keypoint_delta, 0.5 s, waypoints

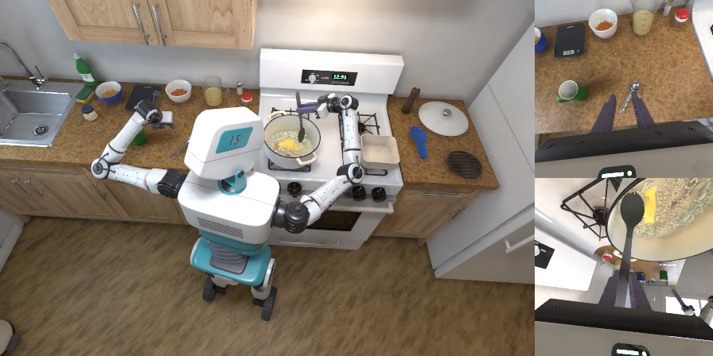R 182 1044 1097, -69 56 45, -55 -1 -83, 23. L -443 1085 1014, 1 86 50, 100 0 -2, 36. Base. Camera 2216, 2 83 56, 100 -2 0

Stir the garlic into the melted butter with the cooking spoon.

R389500519490499484514501520 L500500500500501499500501499 B500500500
